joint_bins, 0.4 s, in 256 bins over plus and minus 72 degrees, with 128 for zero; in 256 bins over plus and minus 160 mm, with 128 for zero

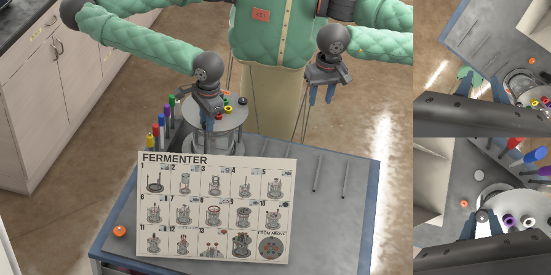R joints 98 41 -92 114 -83 91 119, 695 -101 208, 0 0 -100, -72 -69 0, 26. L joints 101 56 -83 127 104 -99 -80, 588 213 289, 0 0 -100, 46 -89 0, 40. Torso joints 714. Base. Camera 1897 184 1304, -71 -17 -68, -25 97 2

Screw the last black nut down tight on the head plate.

128 128 128 128 128 128 129 86 128 128 128 128 128 128 128 92 128 128 128 128
